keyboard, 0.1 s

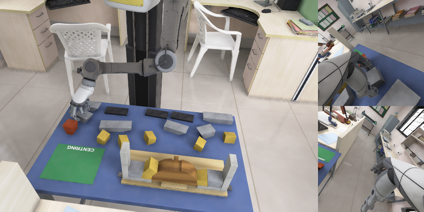R -648 304 986, 0 100 0, -39 0 -92, 104, tips 9 -10 133, 25 112 135, 7 113 135, -11 113 131. L -341 764 803, 0 100 0, 45 0 89, 56, tips 13 -14 134, 25 -87 136, 7 -87 135, -11 -43 71. Base. Camera 799, 3 66 75, 100 -4 0

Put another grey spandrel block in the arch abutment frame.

L> x11 thumb 1 -3 0 index 0 3 0 middle 0 4 0
